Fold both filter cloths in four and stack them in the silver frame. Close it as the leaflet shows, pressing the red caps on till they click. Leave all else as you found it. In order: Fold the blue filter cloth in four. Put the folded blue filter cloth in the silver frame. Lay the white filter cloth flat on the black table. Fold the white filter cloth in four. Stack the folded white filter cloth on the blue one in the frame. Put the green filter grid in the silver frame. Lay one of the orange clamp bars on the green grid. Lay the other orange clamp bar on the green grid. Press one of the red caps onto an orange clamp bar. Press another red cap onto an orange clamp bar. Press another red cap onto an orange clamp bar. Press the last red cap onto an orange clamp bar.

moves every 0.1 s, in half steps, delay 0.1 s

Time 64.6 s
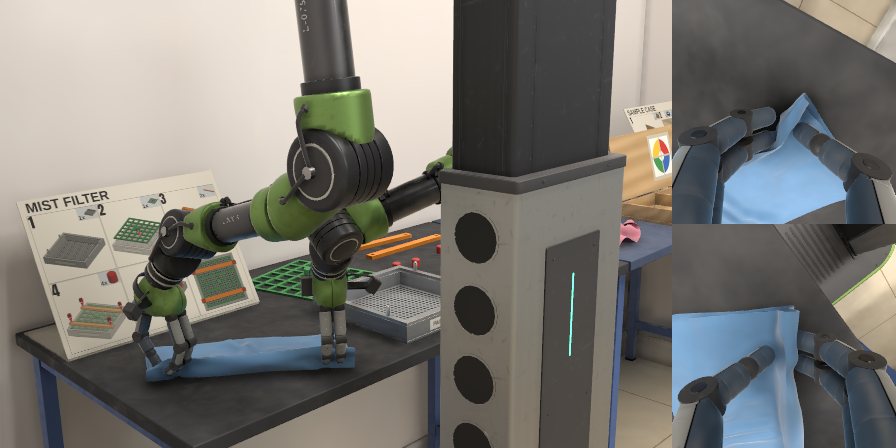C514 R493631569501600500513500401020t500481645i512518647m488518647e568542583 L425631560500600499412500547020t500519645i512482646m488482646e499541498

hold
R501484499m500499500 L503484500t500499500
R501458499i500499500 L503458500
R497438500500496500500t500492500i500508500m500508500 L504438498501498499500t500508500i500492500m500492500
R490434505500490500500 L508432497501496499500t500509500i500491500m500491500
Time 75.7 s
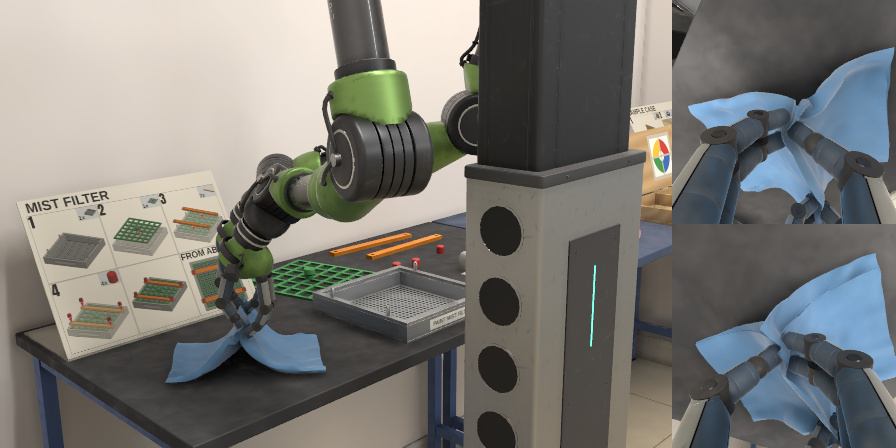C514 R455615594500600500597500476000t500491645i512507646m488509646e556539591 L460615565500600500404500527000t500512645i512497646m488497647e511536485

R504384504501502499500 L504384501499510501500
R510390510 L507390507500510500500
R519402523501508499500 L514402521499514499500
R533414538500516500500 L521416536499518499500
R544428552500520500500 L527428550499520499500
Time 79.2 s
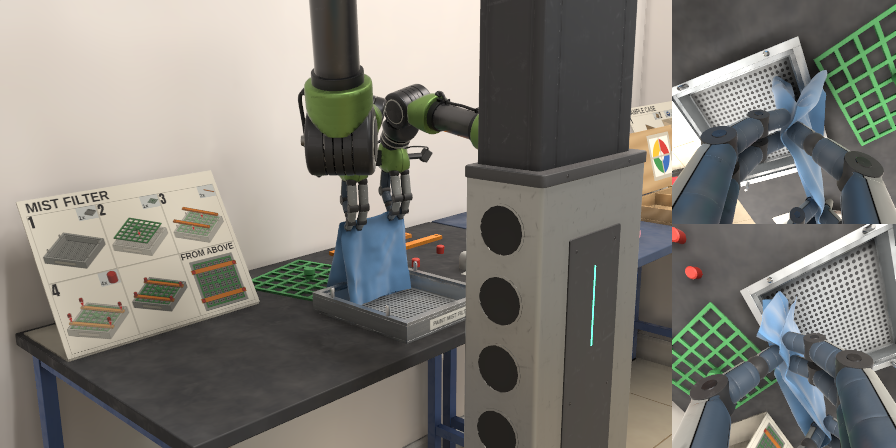C514 R527595662501600500539499408000t500492645i512507646m488509646e587541580 L505596642500600499470501595000t500511644i512497646m488497647e500539541

R550554446 L546556442
R549554447 L545556443
R548554449 L545556446500498500500
R544554453 L542556449500496500500
R541554456 L539554452500494500500
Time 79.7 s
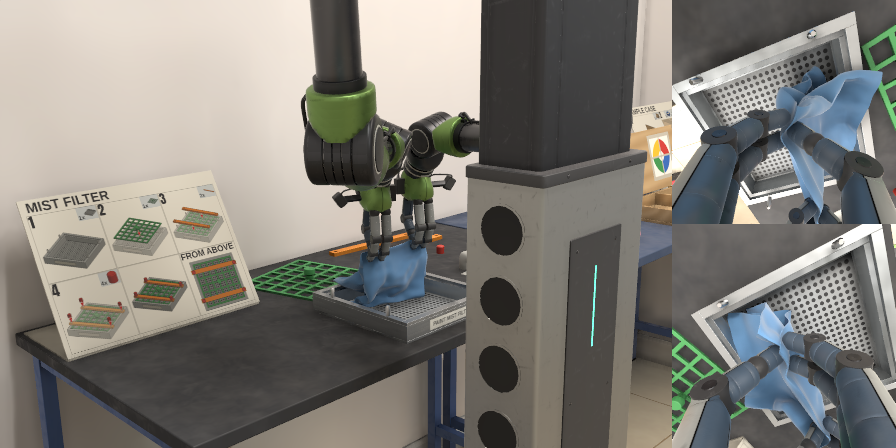C514 R537608651501600500539500408000t500492645i512507646m488509646e596538569 L516608631500600499469501595000t500511644i512497646m488497647e501541532

R538552459 L536554455500494500500
R538552459 L535554456500492500500
R537552460 L535554456500492500500
R537552460 L534554455500492500500
R537552460 L534554455500494500500
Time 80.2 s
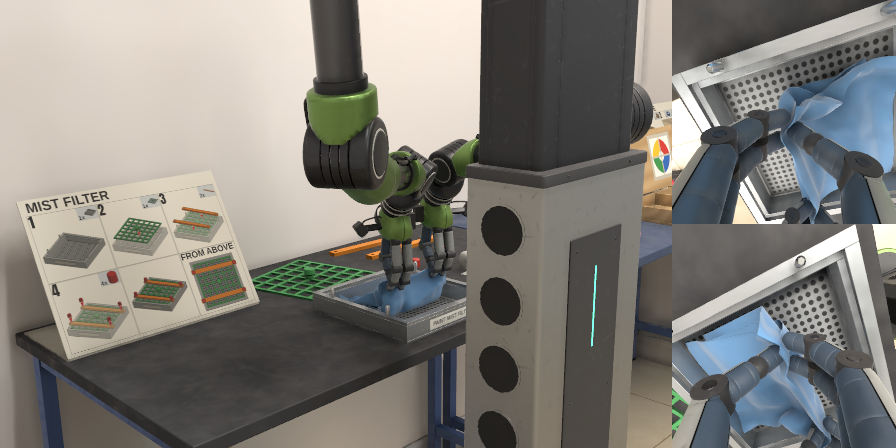C514 R545619643501600500539500408000t500492645i512507646m488509646e601535562 L523619623500600499465501594000t500511644i512497646m488497647e501541528

R535550462 L532552459500494500500
R524534474 L522536471
R512516487
hold
hold
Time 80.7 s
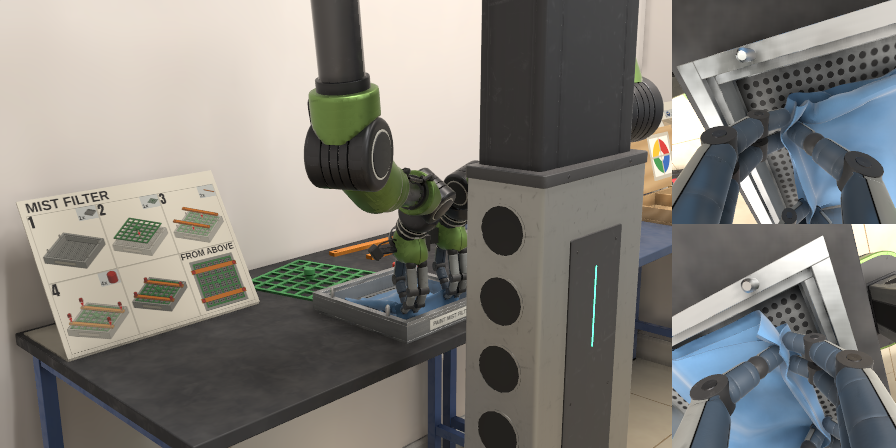C514 R551628636501600500539500408000t500492645i512507646m488509646e603533557 L530628616500600499462501592000t500511644i512497646m488497647e502541527

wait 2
Rt500520489i500484492m500485493 L498500496t500481490i500514492m500516491
Rt500506496i500496497m500496497 Lt500493496i500501497m500503496
Rt500491500i500510500m500508500 Lt500507500i500486500m500487499
Rt500485501i500515500m500512500 Lt500512501i500482501m500482500
Rt500483502i500516501m500513501 Lt500514503i500481502m500481501
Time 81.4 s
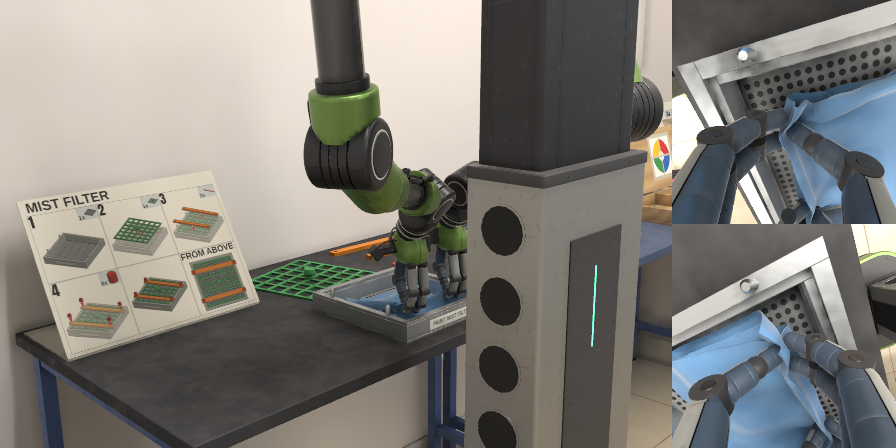C514 R551628636501600500539500408002t500491644i512509646m488511645e603532557 L530628616500600499462501592000t500511643i512494645m488494646e502541527

Rt500490501i500509501m500508501 Lt500509502i500489501m500489501
Rt500497500i500503500 Lt500503500i500496500m500496500
hold
R499484499 L499484499t500499500m500501500
R499456499 L499456499
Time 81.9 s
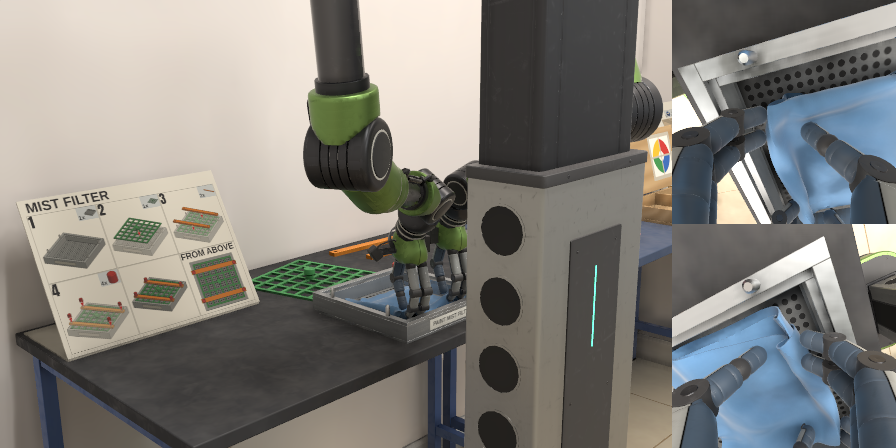C514 R551628636501600500539500408029t500476645i512522646m488522647e603533557 L530628615500600499462501592029t500523645i512477646m488477646e502541527

R496436504t500502500i500499500m500498500 L496434496501498499500t500499500i500501500m500501500
R486430515t500509497i500493498m500493498 L488430492501494499500t500491497i500507498m500507498
R467442538501496501500t500502500i500498500m500498500 L475442483500486500500t500497499i500501500m500502500
R444458566501492501500t500510497i500492498m500492498 L461458475500476500500t500489497i500507498m500508498
R424474585500490500500t500498502i500501501m500501501 L452476469499468501500t500502502i500500501m500499501
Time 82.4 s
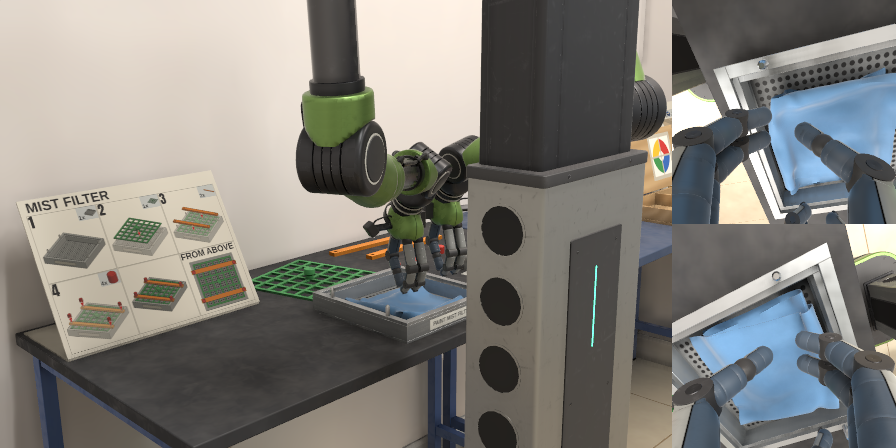C514 R548615640500600501540501408020t500481644i512519646m488519646e604532556 L527615614500600500457500590020t500518644i512481646m488481646e499542522

R409486590500488500500t500504499i500496499m500496499 L454488473499464501500t500497500i500503500m500503500
R398492580500488500500t500496502i500503501m500503501 L458492486499464501500t500505502i500498501m500497501
R388490568500488500500t500497501i500502501 L463492499500462500500i500499501
R383486555500488500500 L462490511500460500500
R379484546499486501500 L461488521499458501500
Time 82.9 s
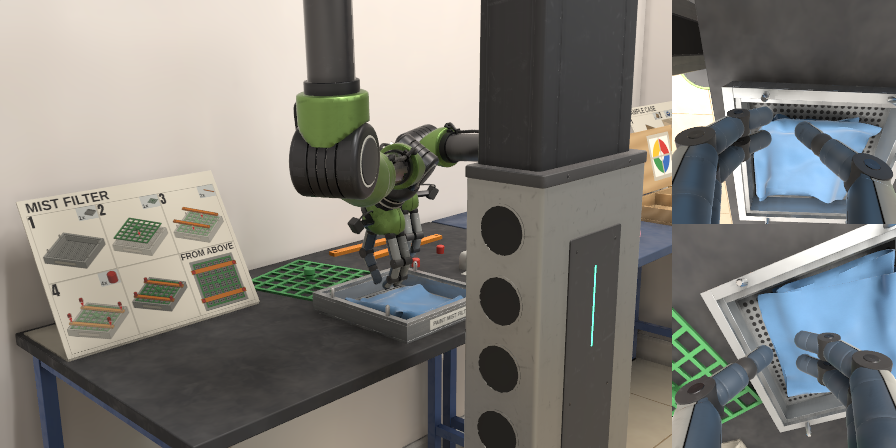C514 R526612658501600500548500412020t500481645i512518646m488518646e591540576 L517612610501600499433501575020t500519645i512482646m488482646e498542518

R399486532500488503500 L467488524499466501500
R440492518 L481492515
R477496504
L500498497501498501500
hold
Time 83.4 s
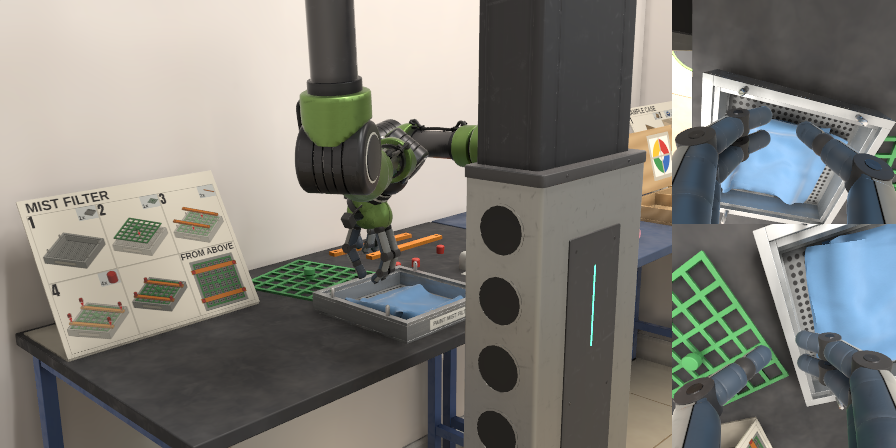C514 R510611664500600500553500415021t500480645i512519647m488519646e581542589 L512611614500600499421501561021t500520645i512481647m488481646e499542523

R501498499500500500500
hold
hold
hold
B500499500
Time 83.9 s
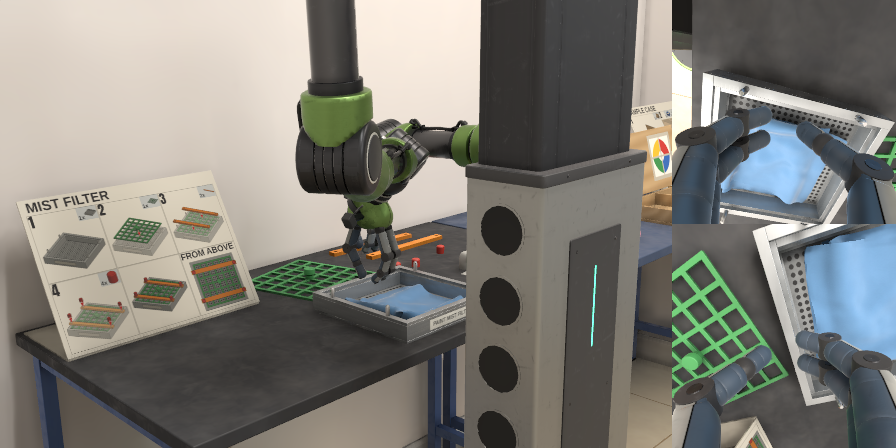C514 R511610664500600500553500415021t500480645i512519647m488519646e581542589 L512611614500600499421500561021t500520645i512481647m488481646e499542523

B500496500
B499489500
B497480500
B496472500
B496465499
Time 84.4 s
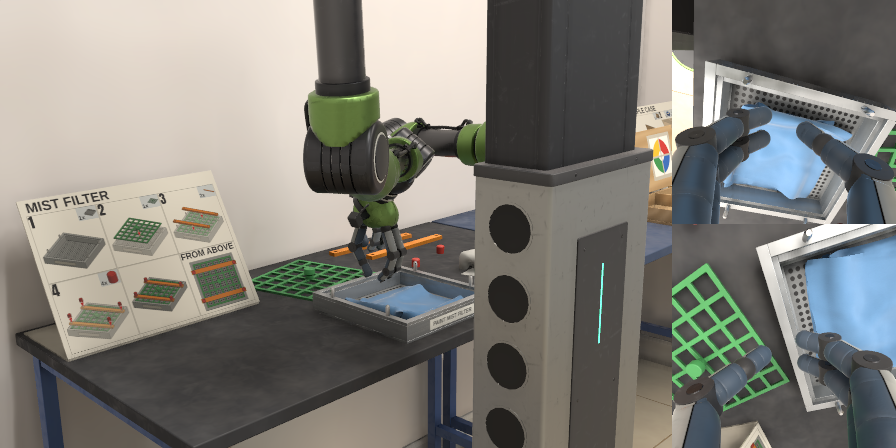C514 R515610667500600500553500415021t500480645i512519647m488519646e584542591 L516611617501600500421501561021t500520645i512481647m488481646e503542525

R507500501 B496458499
B495452500
B494447500
B493442499
B493438499
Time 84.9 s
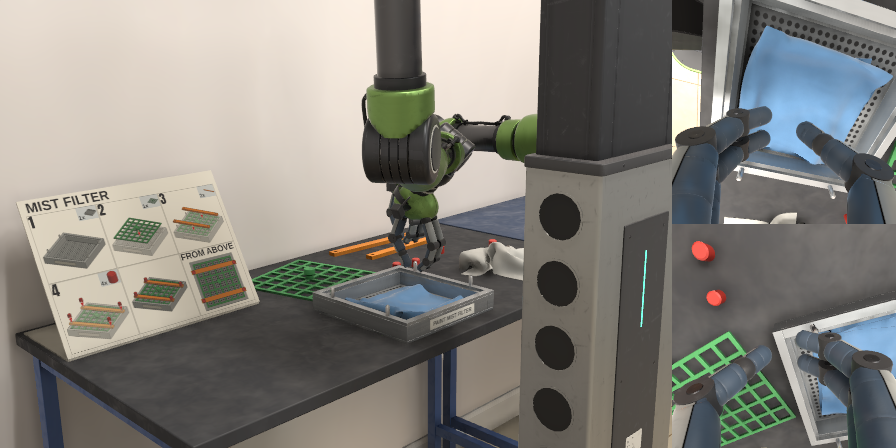C514 R536610682500600500553500415021t500480645i512519647m488519646e604542605 L537611633500600499421501561021t500520645i512481647m488481646e522542539

B493436500
B492435500
B492435499
B493435499
B493436500
